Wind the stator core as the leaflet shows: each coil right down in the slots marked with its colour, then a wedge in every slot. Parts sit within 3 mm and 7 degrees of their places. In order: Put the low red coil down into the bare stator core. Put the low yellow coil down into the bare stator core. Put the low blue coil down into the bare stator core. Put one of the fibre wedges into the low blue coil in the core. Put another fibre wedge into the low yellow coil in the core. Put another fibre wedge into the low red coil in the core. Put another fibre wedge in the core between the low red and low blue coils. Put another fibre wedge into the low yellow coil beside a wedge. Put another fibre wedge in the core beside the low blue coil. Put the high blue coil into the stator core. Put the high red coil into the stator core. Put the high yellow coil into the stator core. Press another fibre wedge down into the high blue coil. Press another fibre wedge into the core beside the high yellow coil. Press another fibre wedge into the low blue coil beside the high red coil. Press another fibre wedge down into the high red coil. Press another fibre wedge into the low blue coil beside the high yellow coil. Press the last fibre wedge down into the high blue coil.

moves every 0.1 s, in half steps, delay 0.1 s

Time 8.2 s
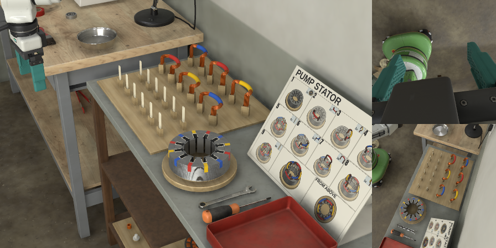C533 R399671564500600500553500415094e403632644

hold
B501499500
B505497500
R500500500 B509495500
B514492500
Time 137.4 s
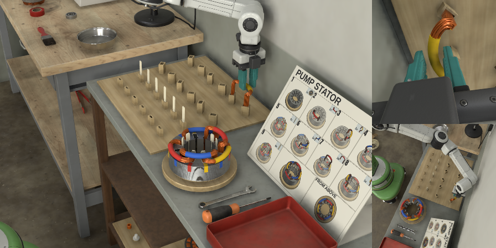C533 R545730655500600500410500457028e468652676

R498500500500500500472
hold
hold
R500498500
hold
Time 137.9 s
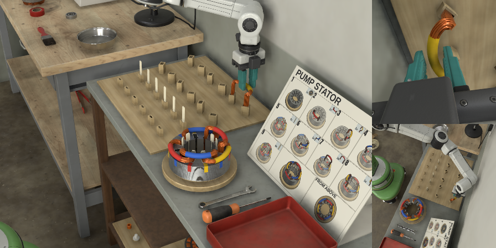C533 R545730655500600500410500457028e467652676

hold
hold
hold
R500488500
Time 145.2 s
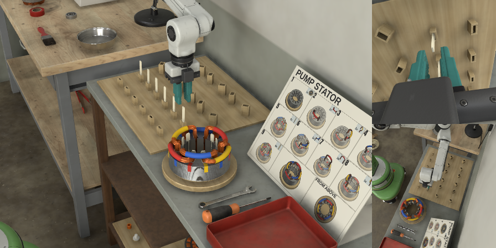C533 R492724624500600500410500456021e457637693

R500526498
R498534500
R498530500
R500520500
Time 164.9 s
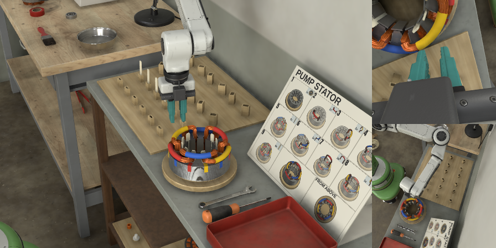C533 R488719594500600500403500478021e478632668

R478510629500486500500e420482604
R479508631500486502500e411480600
R479508631500486502500e405480591
R479510631500486500500e399480583
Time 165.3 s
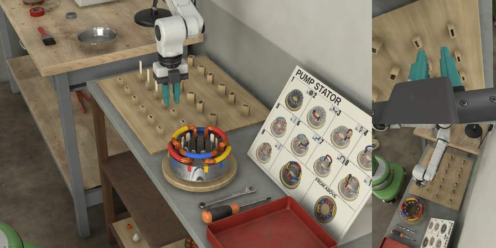C533 R483721622500600500405500468021e461629690

R478510627500486500500e398478572
R479508623500488500500
R482508603502490500500
R488506575502492500500
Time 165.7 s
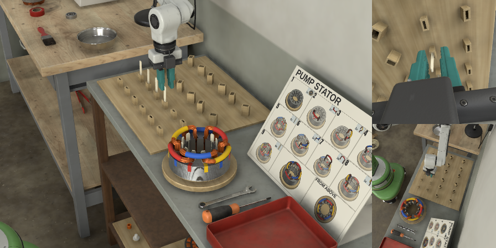C533 R478723648500600499409500459021e440624706

R493502545
R497500519
R499500504
hold
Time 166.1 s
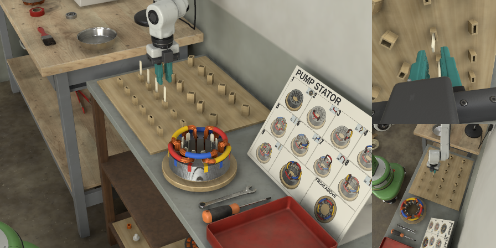C533 R477724656500600500410500457021e431623710

hold
R500512498
R500526498
R500532498500498502500e511520495
R500528500e511514495
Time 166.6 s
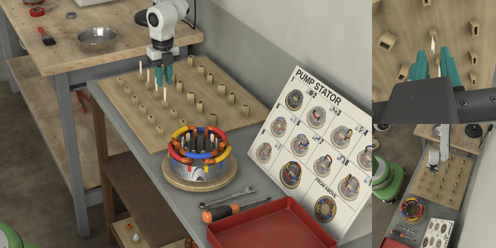C533 R477727656500600500410500457021e431625710

R500518500
hold
hold
hold
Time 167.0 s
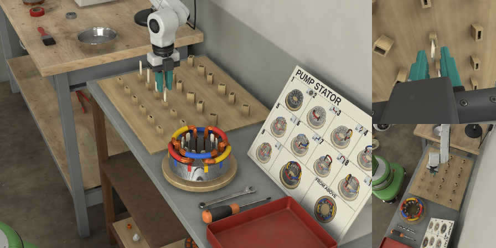C533 R477731656499600500410499456021e433628709

R500500500500500500479
hold
hold
hold
hold
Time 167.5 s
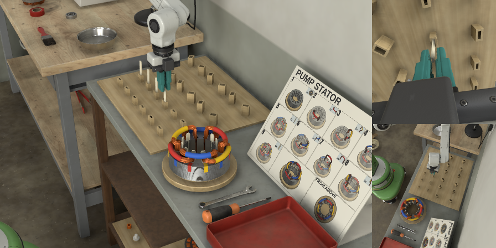C533 R477731656499600500410499456006e433628709

hold
R500486500
R500464500
R500436498
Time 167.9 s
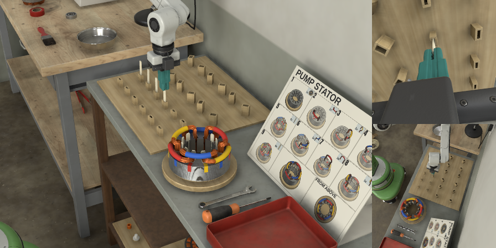C533 R477729656499600500410499456002e433627709

R501410496e496424499
R511404477500494500500e512416491
R525418442500486500500e543442475
R539442408500476500500e578474458
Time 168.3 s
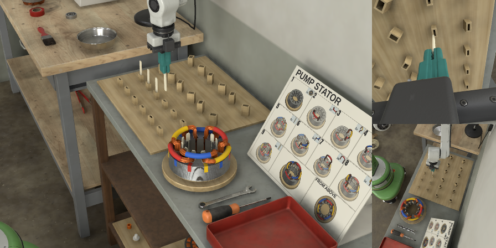C533 R479711653500600500411500454002e432613709

R550462385500466500500e603498442
R555480373498458500500e614512427
R556492369498454500500e613520415
R556496369500454500500e607522406
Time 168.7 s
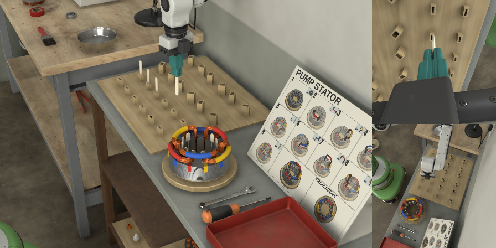C533 R489704628499600500426500432002e452611697

R556500369500456500500e598524398
R557500371500456498500e586522397
R555500373500458498500e575522393
R546500392500464498500e558518401
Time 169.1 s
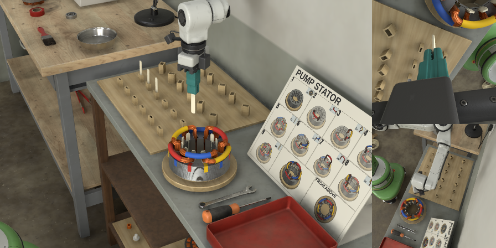C533 R501704601499600500452500412002e473616676

R534500420500476498500e539512425
R522500454498486499500
R509500479
hold
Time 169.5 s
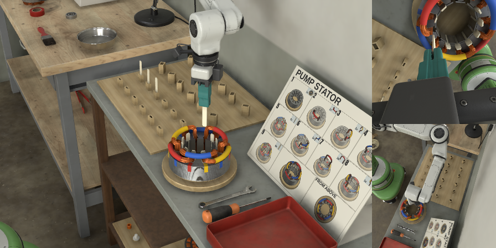C533 R508704586500600500466500406002e482619661

hold
hold
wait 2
R500514502502500500500
R500528502
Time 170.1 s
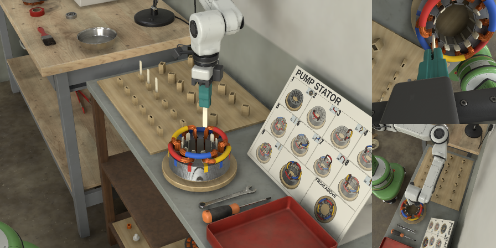C533 R508704586500600499466499406002e482619660

R498536500
R498534500
R500526500
R500516500
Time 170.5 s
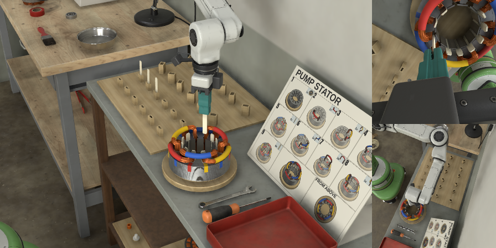C533 R508711586500600500466500406002e483623659

R500506500
R500502500
Re501492498
hold
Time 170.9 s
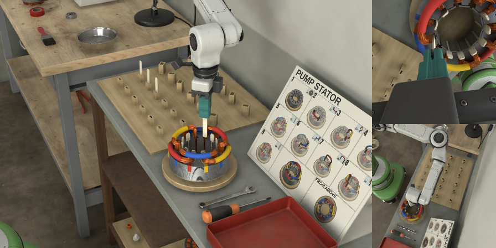C533 R508713586500600500466500406002e483625659

hold
hold
R500502498
R498504499
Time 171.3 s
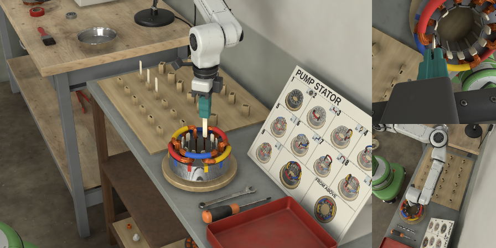C533 R508713586500600500466500406002e483624659

R498506499
R497506497
R499508496
R500514498
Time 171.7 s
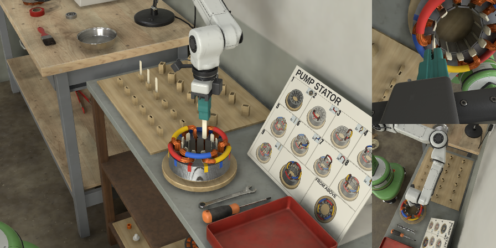C533 R508715586500600500466500406002e483625658

R500532500
R500546502
R500544502
R500530500500500500500
